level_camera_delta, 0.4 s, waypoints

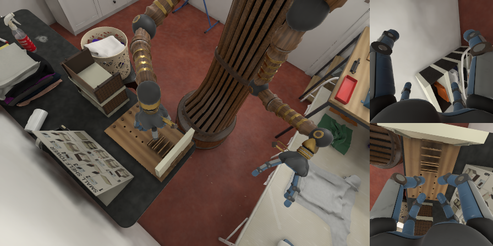R -68 791 356, 0 100 1, -97 0 -24, 52, tips 0 -36 179, 36 0 179, 0 36 179, -36 0 179. L 475 803 104, -56 57 -60, -4 70 71, 195, tips 0 110 179, 110 0 179, 0 -110 179, -110 0 179. Base. Camera 1803, 9 90 44, 99 -10 0

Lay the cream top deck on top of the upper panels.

R615546424499515500501t500499500i501500500m500500500r500500500 L500500500500500500500m500500500
